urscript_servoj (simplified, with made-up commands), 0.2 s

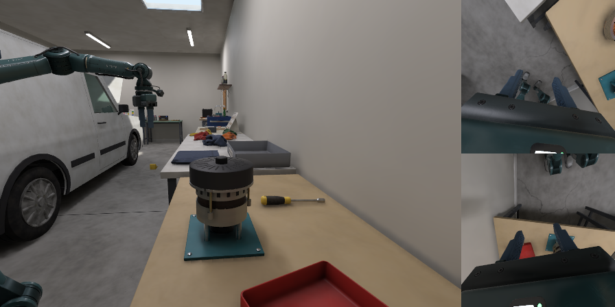R joints -6 122 30 111 -52 97 -147, 342 -337 406, 0 0 -100, 0 100 0, 60. L joints 114 27 -126 58 -59 82 42, 598 257 263, 0 0 -100, 35 -94 0, 60. Torso joints 403. Base. Camera 491 -743 327, 44 88 -19, 90 -44 0
right: servoj([-0.1084, 2.1267, 0.5179, 1.9330, -0.9147, 1.6880, -2.5606])
right: rq_move(115)
left: servoj([1.9860, 0.4681, -2.1952, 1.0103, -1.0286, 1.4307, 0.7392])
left: rq_move(115)
set_torso([0.403])
set_base([0.000, 0.000, 0.0000])

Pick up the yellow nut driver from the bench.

right: servoj([-0.1153, 2.1313, 0.5190, 1.9285, -0.9140, 1.6850, -2.5630])
left: servoj([1.9809, 0.4635, -2.1945, 1.0004, -1.0275, 1.4325, 0.7319])
set_base([0.002, 0.001, -0.0045])
